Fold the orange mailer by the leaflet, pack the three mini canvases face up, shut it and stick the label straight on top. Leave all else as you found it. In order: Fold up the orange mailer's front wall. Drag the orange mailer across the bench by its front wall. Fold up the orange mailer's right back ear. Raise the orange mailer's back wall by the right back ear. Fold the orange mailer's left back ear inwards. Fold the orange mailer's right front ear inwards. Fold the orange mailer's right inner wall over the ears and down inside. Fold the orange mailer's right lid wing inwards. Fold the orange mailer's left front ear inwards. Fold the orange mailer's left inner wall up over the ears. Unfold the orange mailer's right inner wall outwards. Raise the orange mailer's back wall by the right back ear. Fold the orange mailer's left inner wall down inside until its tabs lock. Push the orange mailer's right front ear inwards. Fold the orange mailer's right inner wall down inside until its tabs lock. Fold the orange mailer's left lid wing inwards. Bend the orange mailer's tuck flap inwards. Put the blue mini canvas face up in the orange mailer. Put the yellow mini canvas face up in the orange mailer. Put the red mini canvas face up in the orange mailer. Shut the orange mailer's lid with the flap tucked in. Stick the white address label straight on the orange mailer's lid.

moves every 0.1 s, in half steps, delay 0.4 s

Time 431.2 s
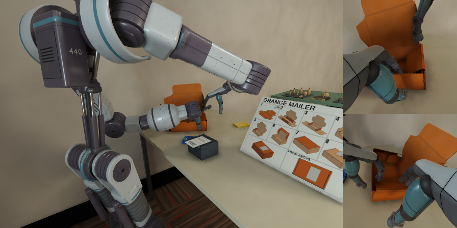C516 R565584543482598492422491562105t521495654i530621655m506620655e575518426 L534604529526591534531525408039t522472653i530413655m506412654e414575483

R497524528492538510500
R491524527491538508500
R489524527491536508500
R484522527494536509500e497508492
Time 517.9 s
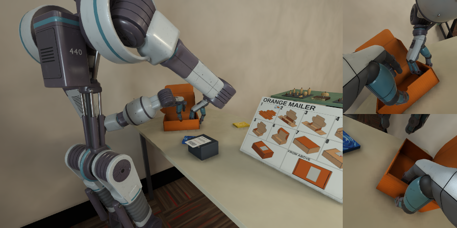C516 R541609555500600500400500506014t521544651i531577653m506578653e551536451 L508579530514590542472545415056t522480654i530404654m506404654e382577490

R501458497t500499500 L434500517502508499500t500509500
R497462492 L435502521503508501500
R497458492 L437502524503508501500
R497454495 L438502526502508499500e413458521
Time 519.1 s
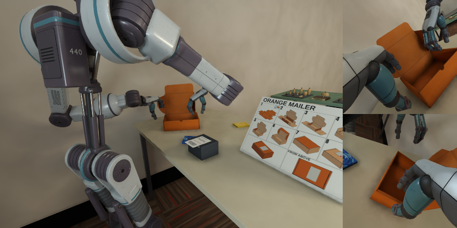C516 R539587554501600501400501509047t521525653i530591655m506592654e558532446 L469577543524587544457550425087t521496654i530389655m506389654e329557502

R456518512501520502500t500489500i500511500m500510500 L477512527502508499500e466460513
R459528507501520502500t500491500i500509500m500509500 L483510521503508501500
R467534505501520502500 L490504511
R477544501500520500500 L495504503500502500500
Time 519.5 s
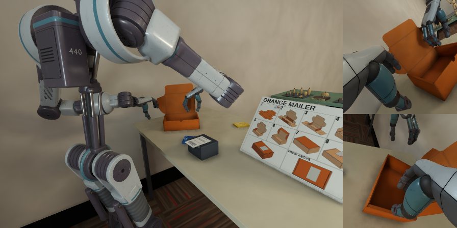C516 R531583557500600500403500523050t521523653i530593655m506594654e557534444 L459578550527586544452552429087t521496654i530389655m506389654e315546504

R486552500500520500500e493524478
R494550502503520501500
R497552499503516501500
R499552498501510502500
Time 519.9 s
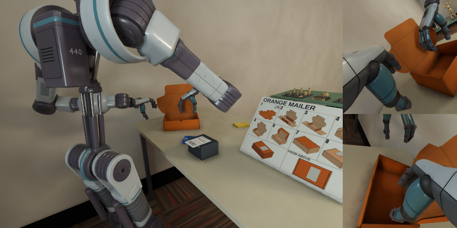C516 R523588559500600500407500537073t521512653i530605655m506605654e554539442 L455579555530585544448553433087t521496654i530389655m506389654e309539506

R500544500
R500540500
R500530500
R500522500
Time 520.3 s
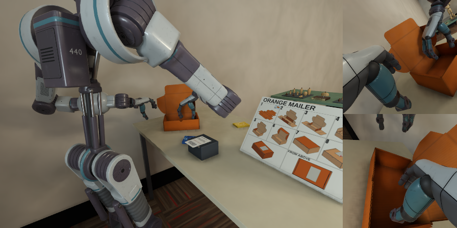C516 R521598559500600500413500550074t521511653i530605655m506605654e552544438 L455580555530585544448553433087t521496654i530389655m506389654e309539506

R500512500
hold
hold
hold
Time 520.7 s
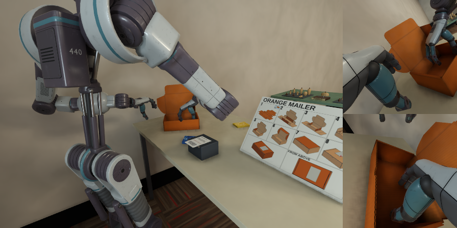C516 R521606559500600500414499551074t521511653i530605655m506605654e550546438 L455580555530585544448553433087t521496654i530389655m506389654e309539506

R500504500
R500510500
R500514500
R499516498
R500512500
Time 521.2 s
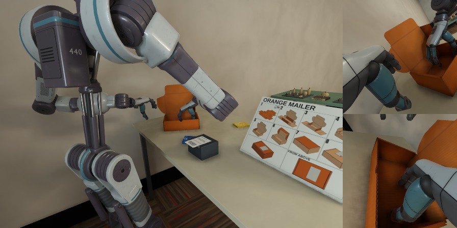C516 R521608559500600501414499551074t521511653i530605655m506605654e549546438 L455580555530585544448553433087t521496654i530389655m506389654e309539506

hold
hold
hold
Lt506497501i500495500m500499500
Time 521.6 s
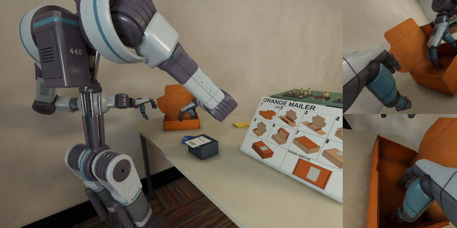C516 R521610559500600501414499551074t521511653i530605655m506605654e548547438 L455580555530585544448553433087t521496654i530389655m506389654e309539506

Rt500499500 Lt539475499i501481496m500486501
Lt566444484i504459485m500461497
Lt563416461i506446472m500443487
Lt523406444i506457472m501445477
Lt486426452i504476481m501462475
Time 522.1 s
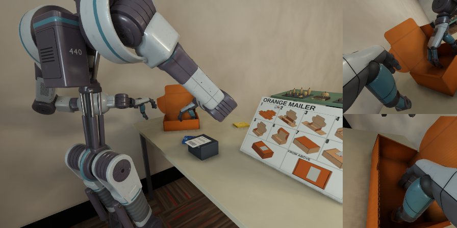C516 R521610559500600500414500551074t522511653i530605655m506605654e548547438 L455580555530585544448553433087t522496654i530388655m506389654e309539506

Lt475459474i502490490
Lt486489495i501498498m500494495
Rt499499501 Lt494503507i501509509m500523517
Lt492514516i503519517m500594524
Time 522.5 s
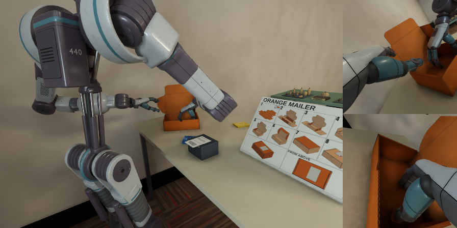C516 R521610559500600500414500551074t522511653i530605655m506605654e548547438 L455580555530585544448553433061t599414619i536333630m506331644e309539506

Lt483521520i502531523m501631478
Lt472523516i502525517m501604433
Lt478516508i501516509m501544430
Lt486508503i500511505
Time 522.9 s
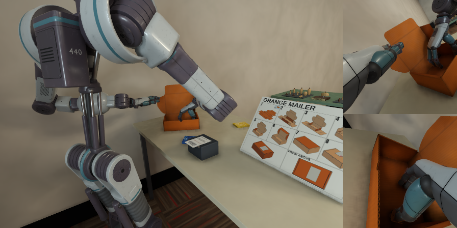C516 R521610559500600500414500551074t522511653i530605655m506605654e548547438 L455580555530585544448553433033t575376596i538326624m506318633e309539506

Rt499499499 Lt497504501
Lt500503501
R502506499 Lt500502500m500500499
R500510500
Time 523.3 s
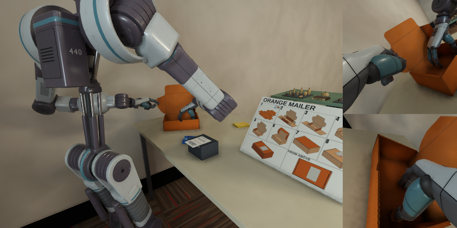C516 R521610559500600500414500551074t521511654i530605655m506605654e548547438 L455580555530585544448553433000t548399617i541357647m507450590e309539506

R500516500t499498500
R502522499
R502528499500500500500t499499500
R502534499
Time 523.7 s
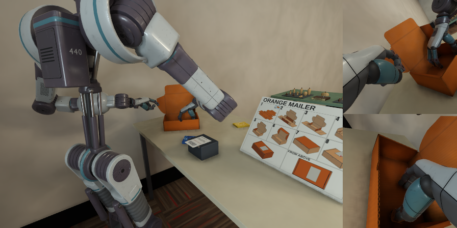C516 R521610559500600500414500551074t521511653i530605655m506605654e548547438 L455580555530585544448553433000t545404618i540364649m507450581e309539506

hold
R503536498m499501501
Rt499501501m499502501
Ri500502501
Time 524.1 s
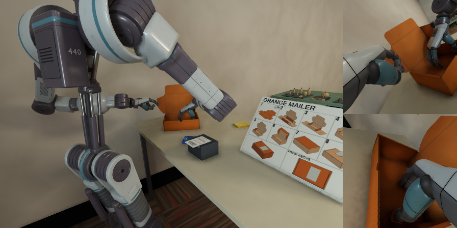C516 R521611559500600501414500551075t521510653i530605654m506605654e548547439 L455580554530585544448553433000t544404617i540364649m507450580e309539506

Ri500503501
Rt500502501m499503501 L497504517503498498500
R503540498 L484516537506498494500
R503538498i501503500 L466528558507496493500
Rt500502500i501504500m500503501 L451536578509496492500e470480486
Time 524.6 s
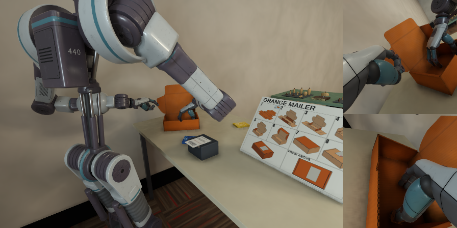C516 R520611559500600500414500551075t521509653i530604654m506604654e548547439 L455580554530585544448553433000t544404617i540364649m507450580e309539506

L458540592511494491500e483490489
L483540602511496491500
L516534597509496492500
Rt499502500i500504500 L539530585509494492500
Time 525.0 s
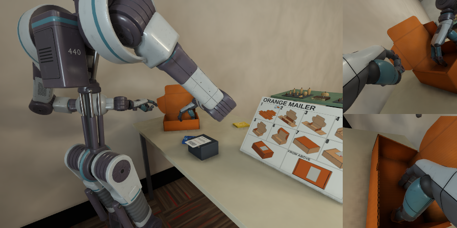C516 R521610559500600500414500551074t521510654i530604655m505605654e548547439 L451583559532583547451556434000t544404617i540364649m507450580e306538504

L548518562507494493500e559552502
L547508539e547534510
Ri500504500 L534500523502500499500
Rt499502500
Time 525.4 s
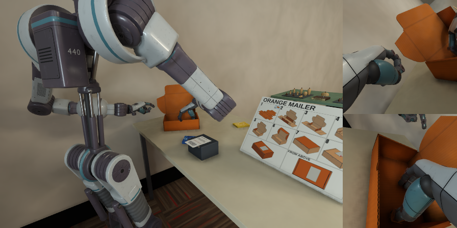C516 R521610559501600501414500551075t522510653i530605655m506605654e548547439 L446591578535577553457564436000t544404617i540364649m507450580e307540502

L506502506
hold
Ri500504500
L502504492
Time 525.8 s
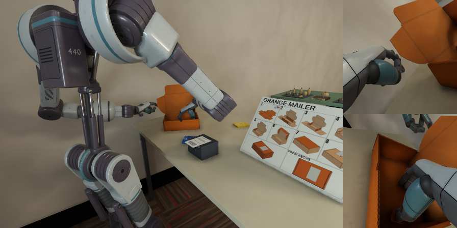C516 R521610559501600501414500551075t522510653i530605655m506606654e548547439 L454593587536574556460567437000t544404617i540364650m507450580e317548504

R502540499 L501510468
Rt498503500 L499512455
L501506458
L506502465e493502490
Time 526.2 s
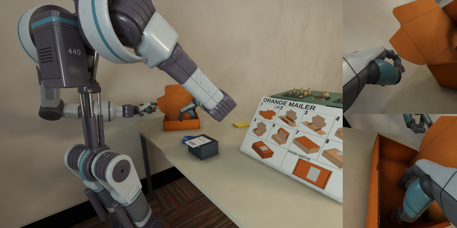C516 R521610559500600501414500551075t522510653i530605655m506606654e548547439 L455593587536574556460567438000t544404617i540364649m507450580e317548504

Rt498503501i499504500m499503501 L511500466
L516502466
L521502462
L528502463
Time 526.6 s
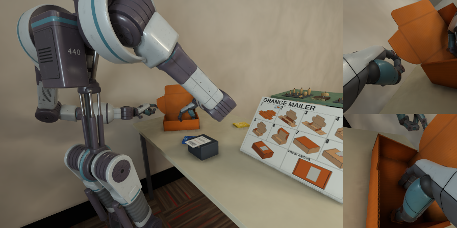C516 R521611559500600501414500551075t522510653i530605655m506606654e548547439 L454594578536574556460567437000t544404617i540364650m507450580e315549499

L537502469i502499500
Ri500504500m499503501 L542502477e528522496
L543502481e529520500
Rt497503500 L544500488i502500500e533520502
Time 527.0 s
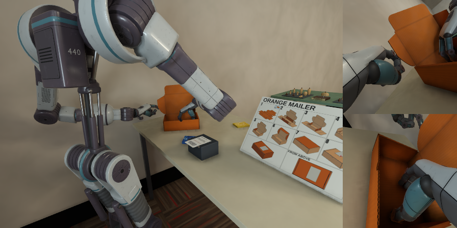C516 R521610559501600501414500551075t522510654i530606655m506606654e548547439 L457594570536574556460567437000t544404617i539365650m507450580e316551497

L547500495
L550498508
L548496519i503499499
L544500526
